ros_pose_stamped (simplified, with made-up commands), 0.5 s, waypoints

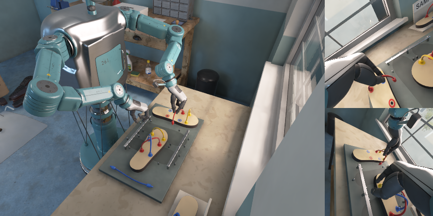R 398 -139 107, 0 0 -100, 77 64 0, 10, tips 15 29 124, 16 64 126, 6 44 74. L 525 3 111, -2 -19 -98, -100 -6 4, 0, tips 15 -40 125, 16 -52 126, 7 -45 63. Base. Camera 806 -745 817, -33 68 -65, 89 46 3
right_pose: {position: {x: 0.3977, y: -0.1388, z: 0.1068}, orientation: {x: 0.424, y: 0.906, z: 0.001, w: 0.000}}
right_gripper: {position: 0.0095}
right_thumb: {thumb_x: 0.0152, thumb_y: 0.0294, thumb_z: 0.1242}
right_index: {index_x: 0.0156, index_y: 0.0642, index_z: 0.1257}
right_middle: {middle_x: 0.0060, middle_y: 0.0437, middle_z: 0.0740}
left_pose: {position: {x: 0.5251, y: 0.0033, z: 0.1108}, orientation: {x: 0.725, y: -0.682, z: 0.056, w: 0.078}}
left_gripper: {position: 0.0000}
left_thumb: {thumb_x: 0.0148, thumb_y: -0.0399, thumb_z: 0.1250}
left_index: {index_x: 0.0164, index_y: -0.0522, index_z: 0.1257}
left_middle: {middle_x: 0.0065, middle_y: -0.0449, middle_z: 0.0626}
base: {forward: 0.0000, left: 0.0000, turn_left: 0.000}

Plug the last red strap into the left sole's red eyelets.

right_pose: {position: {x: 0.3977, y: -0.1389, z: 0.1068}, orientation: {x: 0.424, y: 0.906, z: 0.000, w: 0.000}}
right_gripper: {position: 0.0098}
right_thumb: {thumb_x: 0.0151, thumb_y: 0.0292, thumb_z: 0.1242}
right_index: {index_x: 0.0156, index_y: 0.0645, index_z: 0.1259}
right_middle: {middle_x: 0.0060, middle_y: 0.0436, middle_z: 0.0740}
left_pose: {position: {x: 0.5216, y: -0.0026, z: 0.0959}, orientation: {x: 0.708, y: -0.665, z: 0.139, w: 0.195}}
left_thumb: {thumb_x: 0.0161, thumb_y: -0.0528, thumb_z: 0.1206}
left_index: {index_x: 0.0183, index_y: -0.0399, index_z: 0.1209}
left_middle: {middle_x: 0.0065, middle_y: -0.0446, middle_z: 0.0632}
base: {forward: 0.0000, left: 0.0001, turn_left: 0.000}
